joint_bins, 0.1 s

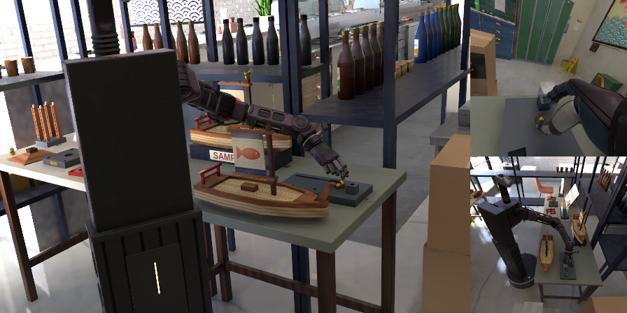R joints 59 37 123 76 63 40 -82, 15 -657 72, -19 -38 -90, -98 11 16, 32, tips 12 17 104, 20 62 105, 5 61 105, -8 34 55, -18 33 50. Torso joints 703. Base. Camera -1219 198 629, 88 -36 -30, -40 -91 -8

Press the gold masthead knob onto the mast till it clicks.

128 128 128 127 128 128 129 102 128 128 128 128 128 128 128 128 128 128 128 128 128 128 128 128 128 128 128
